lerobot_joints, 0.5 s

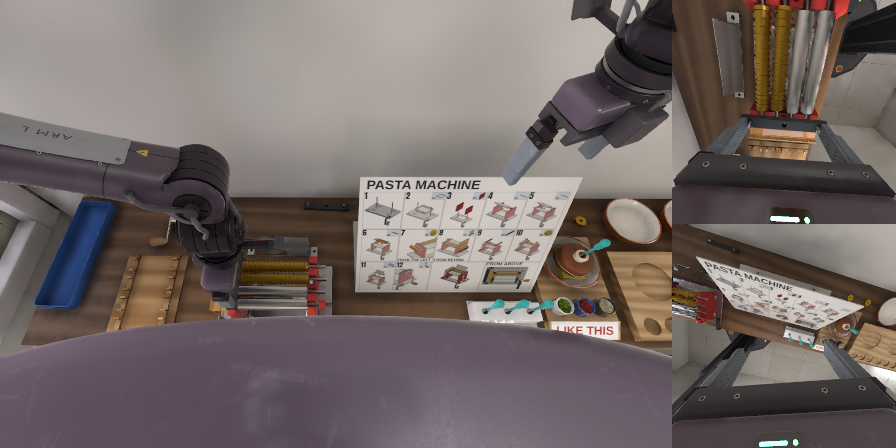R joints 156 58 -137 126 -83 32 126, 377 -278 437, 0 0 -100, 34 -94 0, 110. L joints 96 42 -126 128 -69 -17 82, 311 197 172, 0 13 -99, -100 1 0, 101. Torso joints 928. Base. Head 0 63. Camera 119 -1 768, 45 0 -89, 0 -100 0
{"right_j1.pos": 155.7, "right_j2.pos": 58.0, "right_j3.pos": -136.6, "right_j4.pos": 126.0, "right_j5.pos": -83.4, "right_j6.pos": 31.8, "right_j7.pos": 126.3, "right_grip.pos": 100, "left_j1.pos": 95.5, "left_j2.pos": 41.8, "left_j3.pos": -125.8, "left_j4.pos": 127.7, "left_j5.pos": -68.8, "left_j6.pos": -16.9, "left_j7.pos": 82.4, "left_grip.pos": 91, "t1.pos": 927.5, "forward.pos": 0.0, "left.pos": 0.0, "turn_left.pos": 0.0, "pan.pos": -0.1, "tilt.pos": 62.9}

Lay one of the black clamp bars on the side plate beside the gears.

{"right_j1.pos": 155.7, "right_j2.pos": 58.0, "right_j3.pos": -136.6, "right_j4.pos": 126.0, "right_j5.pos": -83.4, "right_j6.pos": 31.8, "right_j7.pos": 126.2, "right_grip.pos": 100, "left_j1.pos": 95.6, "left_j2.pos": 45.3, "left_j3.pos": -126.9, "left_j4.pos": 127.7, "left_j5.pos": -67.4, "left_j6.pos": -17.7, "left_j7.pos": 78.6, "left_grip.pos": 82, "t1.pos": 927.5, "forward.pos": 0.0, "left.pos": 0.0, "turn_left.pos": 0.0, "pan.pos": 0.0, "tilt.pos": 62.9}
